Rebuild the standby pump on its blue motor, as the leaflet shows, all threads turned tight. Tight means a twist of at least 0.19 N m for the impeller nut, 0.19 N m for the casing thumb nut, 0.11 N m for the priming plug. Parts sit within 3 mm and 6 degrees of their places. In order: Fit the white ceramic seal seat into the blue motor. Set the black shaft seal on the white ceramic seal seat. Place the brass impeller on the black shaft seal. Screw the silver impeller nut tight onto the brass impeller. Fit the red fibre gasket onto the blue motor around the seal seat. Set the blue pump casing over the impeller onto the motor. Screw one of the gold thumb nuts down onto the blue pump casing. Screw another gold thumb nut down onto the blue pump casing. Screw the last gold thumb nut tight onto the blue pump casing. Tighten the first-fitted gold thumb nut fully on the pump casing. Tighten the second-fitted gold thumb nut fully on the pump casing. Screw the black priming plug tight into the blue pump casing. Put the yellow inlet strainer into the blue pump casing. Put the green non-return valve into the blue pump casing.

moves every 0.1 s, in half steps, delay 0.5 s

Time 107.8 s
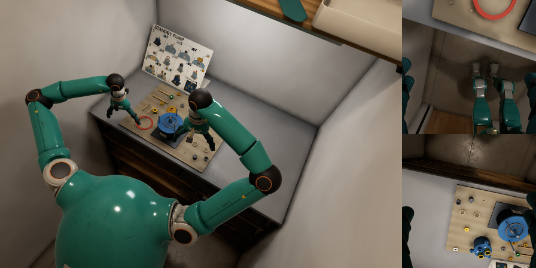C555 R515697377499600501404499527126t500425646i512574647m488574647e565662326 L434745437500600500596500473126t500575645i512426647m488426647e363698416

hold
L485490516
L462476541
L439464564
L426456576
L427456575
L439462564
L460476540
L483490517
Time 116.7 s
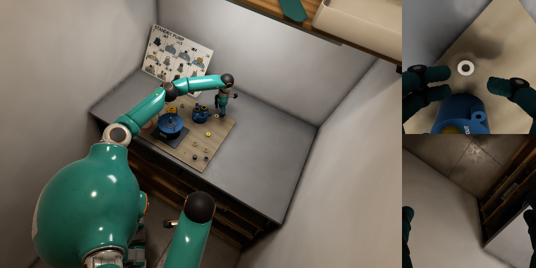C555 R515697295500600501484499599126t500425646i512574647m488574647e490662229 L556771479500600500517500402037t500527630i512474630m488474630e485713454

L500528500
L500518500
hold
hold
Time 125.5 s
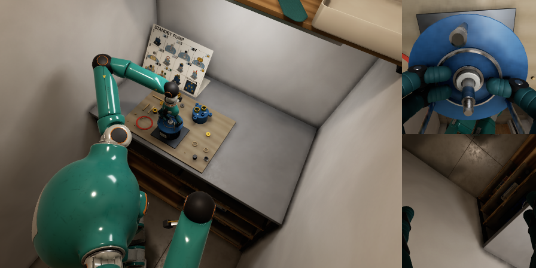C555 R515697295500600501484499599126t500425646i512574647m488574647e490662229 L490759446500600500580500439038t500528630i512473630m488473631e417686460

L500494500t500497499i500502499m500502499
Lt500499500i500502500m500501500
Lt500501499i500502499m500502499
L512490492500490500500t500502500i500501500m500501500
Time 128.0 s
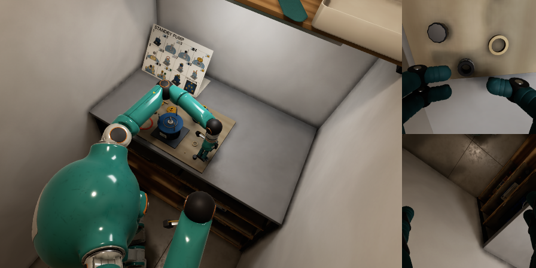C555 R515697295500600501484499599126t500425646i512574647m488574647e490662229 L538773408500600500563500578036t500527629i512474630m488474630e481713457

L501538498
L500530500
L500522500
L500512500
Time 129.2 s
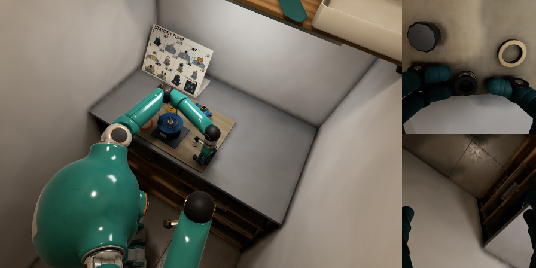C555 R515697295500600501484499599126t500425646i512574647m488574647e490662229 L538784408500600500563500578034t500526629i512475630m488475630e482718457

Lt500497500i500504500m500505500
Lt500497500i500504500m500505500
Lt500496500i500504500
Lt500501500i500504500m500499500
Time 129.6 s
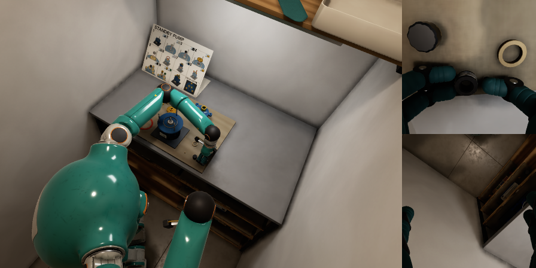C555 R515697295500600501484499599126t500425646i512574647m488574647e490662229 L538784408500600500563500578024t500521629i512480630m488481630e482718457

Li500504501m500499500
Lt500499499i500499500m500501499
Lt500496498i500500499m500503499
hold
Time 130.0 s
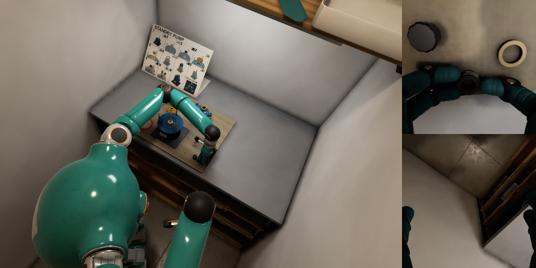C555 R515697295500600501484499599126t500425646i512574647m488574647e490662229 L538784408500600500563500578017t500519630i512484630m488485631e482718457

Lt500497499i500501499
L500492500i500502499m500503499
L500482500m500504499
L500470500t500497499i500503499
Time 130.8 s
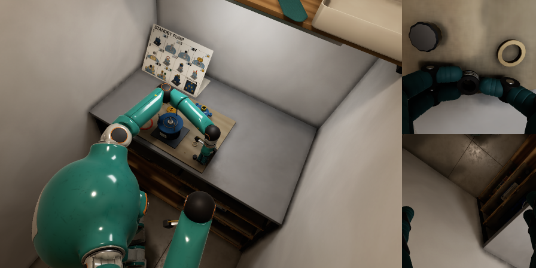C555 R515697295500600501484499599126t500425646i512574647m488574647e490662229 L538783408500600500563500578016t500518629i512485630m488485631e482717457

hold
L482478513500516500500e481480511
L461456530500536500500e454464525
L444436545500550500500e434456531
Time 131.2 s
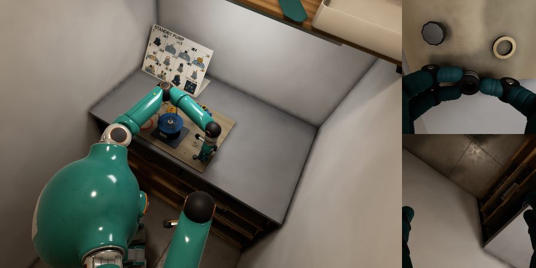C555 R515697295500600501484499599126t500425646i512574647m488574647e490662229 L538778408500600500563500578016t500518629i512486630m488485631e482715457

L436428551500560500500e422450533
L432424553500564500500m500505498
L432422553500564503500i500504498m500505497
L431422554500564503500t500495498m500506497
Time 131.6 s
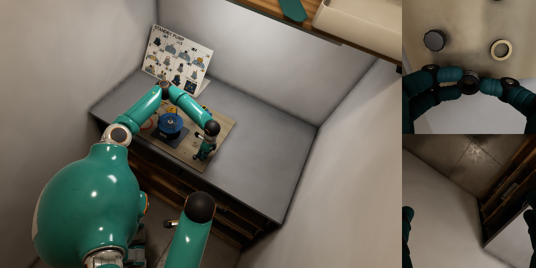C555 R515697295500600501484499599126t500425646i512574647m488574647e490662229 L534773411500600500572500569016t500518629i512486630m488485631e477711459

L432424553499564502500
L431426554500566500500
L428434558500570500500
L423468561500574503500
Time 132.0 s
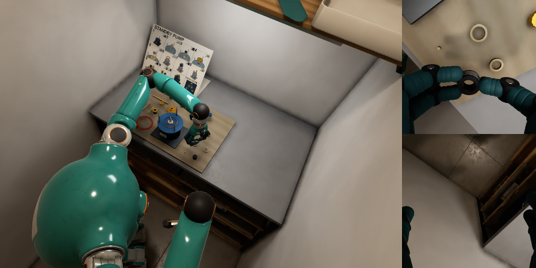C555 R515697295500600501484499599126t500425646i512574647m488574647e490662229 L520757422501600500595499530015t500518629i512486630m488485631e459701465

L421504560500574503500e389470478
L433528551500564500500e406480476
L450536540500550500500
L471526523500528500500
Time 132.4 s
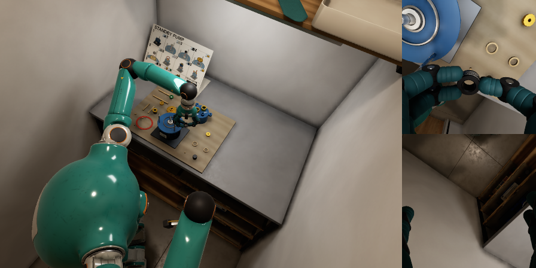C555 R515697295500600501484499599126t500425646i512574647m488574647e490662229 L505741434501600500598499482015t500518629i512486630m488485631e437691466

L491510508500510500500
hold
hold
L500506500
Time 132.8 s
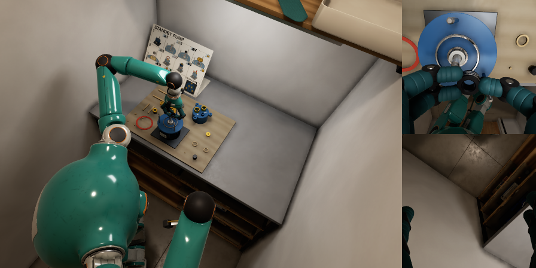C555 R515697295500600501484499599126t500425646i512574647m488574647e490662229 L491745445500600500580500440015t500518629i512486630m488485631e417686461

L498514499
L498520499
L500524500
L500532500t500496499
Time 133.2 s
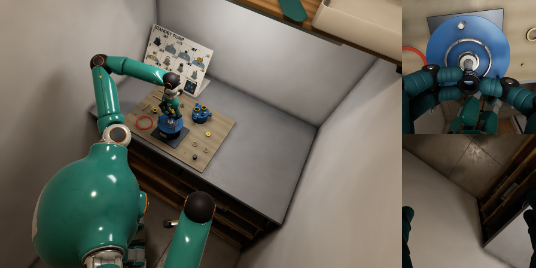C555 R515697295500600501484499599126t500425646i512574647m488574647e490662229 L490746446501600500577500436015t500518629i512486630m488485631e415686460

L500542500
L500540500
L501530498
L501516498
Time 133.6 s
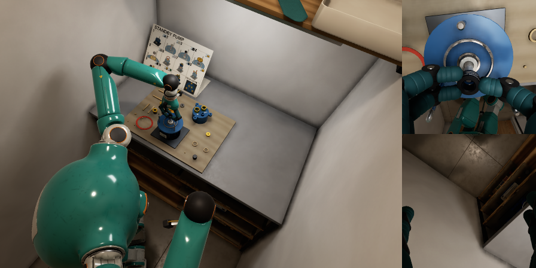C555 R515697295500600501484499599126t500425646i512574647m488574647e490662229 L489750446500600500577500436015t500518629i512486630m488485631e415686460

hold
hold
hold
Lt500498500i500502499m500503499
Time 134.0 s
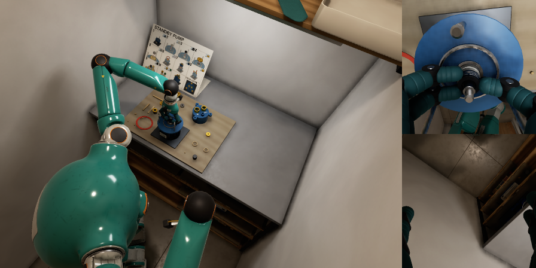C555 R515697295500600501484499599126t500425646i512574647m488574647e490662229 L490758446500600500577500436016t500518630i512486630m488485631e417686460

Lt500500501i500501500m500501500
Lt500502500i500499500m500499500
Lt500503500i500497500m500497500
Lt500504500i500496500m500496500
Lt500507500i500491500m500490500
Lt500505499
Lm500494500
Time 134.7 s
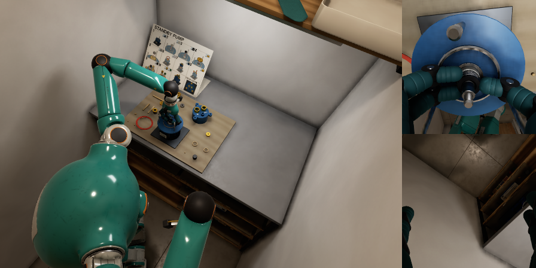C555 R515697295500600501484499599126t500425646i512574647m488574647e490662229 L490758446500600500577500436017t500519630i512485630m488485631e417686460

Lm500498500
hold
L499490502
L499474502
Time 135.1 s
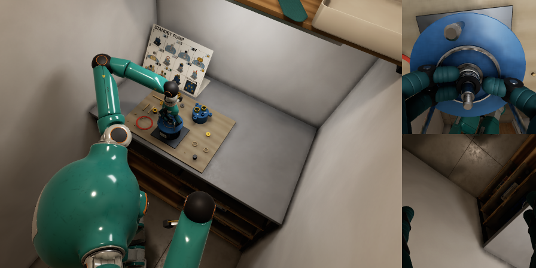C555 R515697295500600501484499599126t500425646i512574647m488574647e490662229 L490759446500600500577500436028t500524630i512479630m488479630e417686460

L500456500
L501444498
L500452500
hold
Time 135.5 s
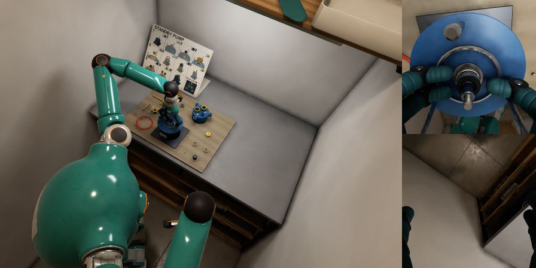C555 R515697295500600501484499599126t500425646i512574647m488574647e490662229 L490759446500600500577500436034t500526629i512476630m488475630e416686460

L500496500
hold
L500500500
L499490514500484500500t500501500i500498500m500499500
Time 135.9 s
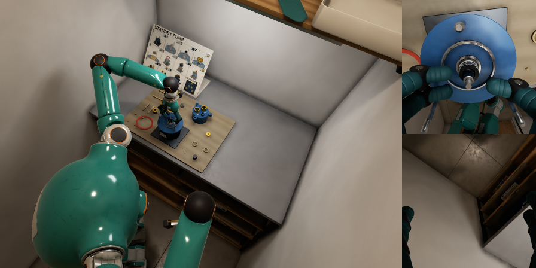C555 R515697295500600501484499599126t500425646i512574647m488574647e490662229 L490749446501600500577500436034t500526629i512476630m488475630e415685460

L500470538500452500500e494502498
L499458558499424502500i500499500e493500497
L498460570499408502500t500500501e495496496
L497490574500402500500e497492495
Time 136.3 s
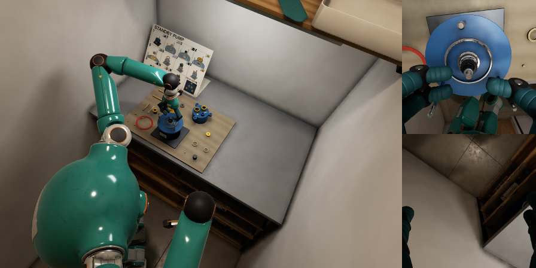C555 R515697295500600501484499599126t500425646i512574647m488574647e490662229 L490747446500600500577500436034t500526629i512476630m488475630e415685460

L498538573502404501500
L499572571502408501500
L499584571500410500500
L498588570500408500500
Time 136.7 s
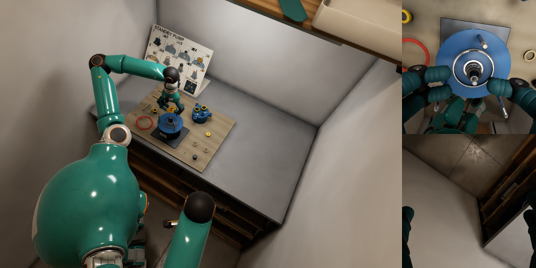C555 R515697295500600501484499599126t500425646i512574647m488574647e490662229 L489741455500600500596500472036t500527629i512474630m488474630e414685459

L499588568500410500500
L500580561502418501500e526516516
L500564551503434500500e523518513
L501542534501456498500
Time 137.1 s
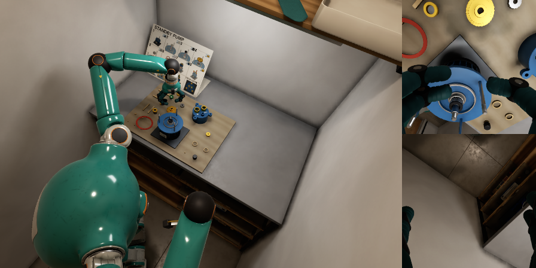C555 R515697295500600501484499599126t500425646i512574647m488574647e490662229 L489750471500600500591500541036t500527630i512474630m488474630e416683459

L499518514500480500500
hold
hold
hold
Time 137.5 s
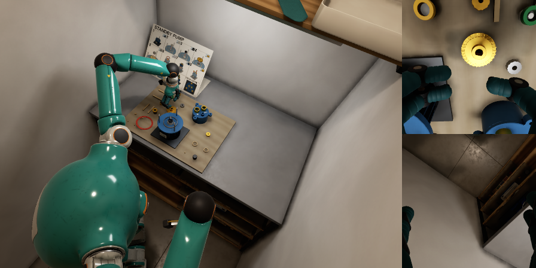C555 R515697295500600501484499599126t500425646i512574647m488574647e490662229 L488768485499600500550501587036t500527630i512474630m488474630e422686462

L501502498501530498500
L501502498501562498500
L501502498500574500500
L503502497500568500500
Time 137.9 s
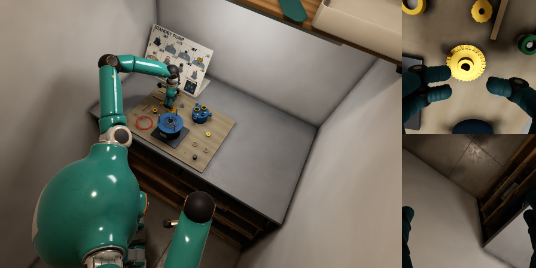C555 R515697295500600501484499599126t500425646i512574647m488574647e490662229 L488771488500600500537500593036t500527630i512474630m488474630e423687462

L501502498500542500500
L500500500500516500500
hold
hold
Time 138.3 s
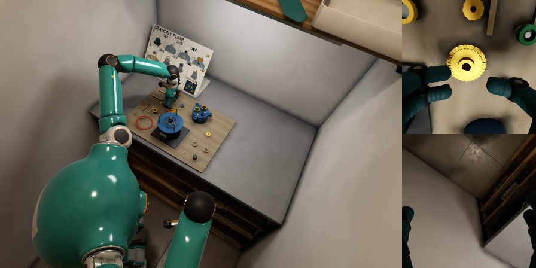C555 R515697295500600501484499599126t500425646i512574647m488574647e490662229 L488772488500600500562500579036t500527630i512474630m488474630e423687462

L501520498
L500540497
L500546497
L500538500
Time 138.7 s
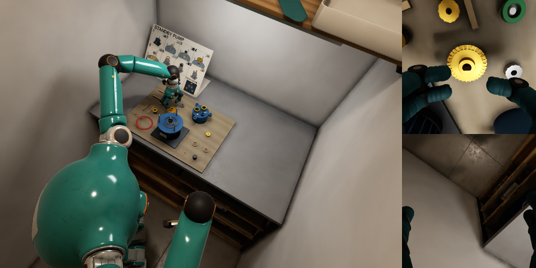C555 R515697295500600501484499599126t500425646i512574647m488574647e490662229 L488772488500600500580500560036t500527630i512474630m488474630e423687462

L500530500
L500522500
L500512500
hold
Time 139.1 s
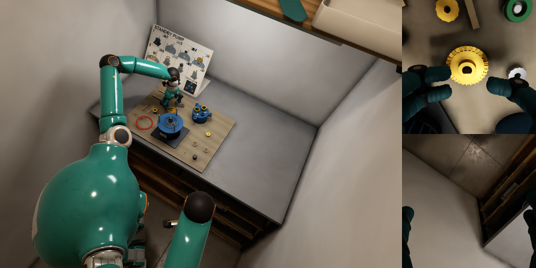C555 R515697295500600501484499599126t500425646i512574647m488574647e490662229 L488777487500600500580500560036t500527630i512474630m488474630e425688463

Lt500496500i500504500m500504500
Lt500495500i500505500m500505500
hold
Lt500497500i500505500m500505500
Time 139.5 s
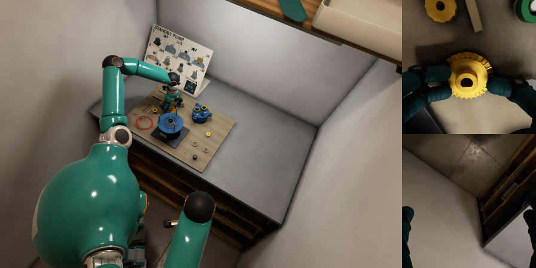C555 R515697295500600501484499599126t500425646i512574647m488574647e490662229 L489783487500600500580500560035t500527630i512474630m488474630e426689464

Li500504500m500505500
Lt500498500i500504500m500505500
Lt500497500i500504500m500505500
Lt500496500i500504500m500499500
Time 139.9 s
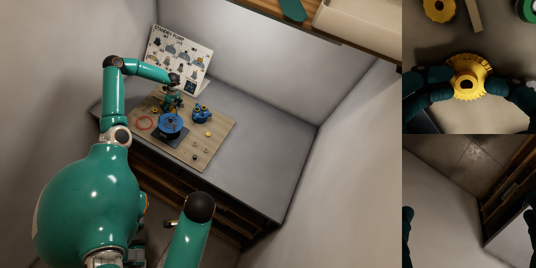C555 R515697295500600501484499599126t500425646i512574647m488574647e490662229 L489783487500600500580500560027t500523629i512478630m488478630e426689464

Lt500496500i500504500m500499500
Lt500496500i500500501
Lt500500499i500501499m500502499
Lt500498498i500504498m500505498
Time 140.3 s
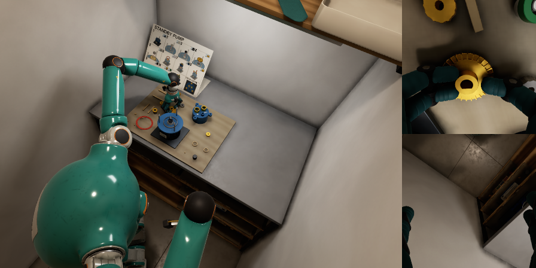C555 R515697295500600501484499599126t500425646i512574647m488574647e490662229 L488783487500600500580500560020t500520629i512483630m488483631e426689464

Lt500495496i500506497m500507497
Lt500494497i500506497m500506498
L500498500t500496498i500505498m500504499
L500492500
L500484500
L500470500
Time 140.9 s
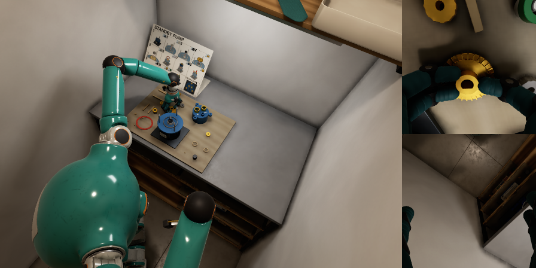C555 R515697295500600501484499599126t500425646i512574647m488574647e490662229 L488783487500600500580500560017t500518629i512484630m488484630e426689464

L500464500
L500474500t500495498
Li500505498m500505498
Lt500494497i500506497
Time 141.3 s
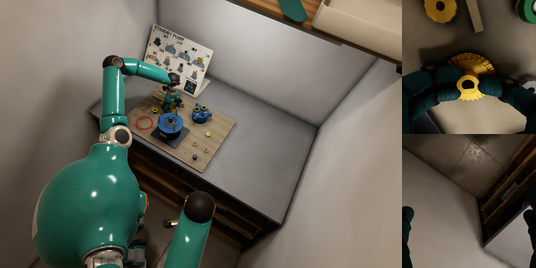C555 R515697295500600501484499599126t500425646i512574647m488574647e490662229 L488782487500600500580500560016t500518629i512485630m488484630e426689463

Lm500506497
L500494497500504500500t500493497i500507497m500507497
L500470484500514500500e484498497
L501440470500526500500
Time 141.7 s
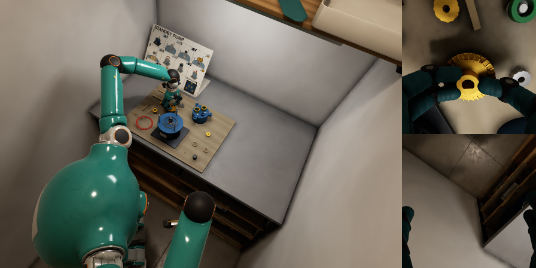C555 R515697295500600501484499599126t500425646i512574647m488574647e490662229 L488777487500600500580500560016t500518629i512485630m488484630e424688463

L499416456502538501500
L500404446502546501500
L501396444502548501500
L501396444500550503500e481498492
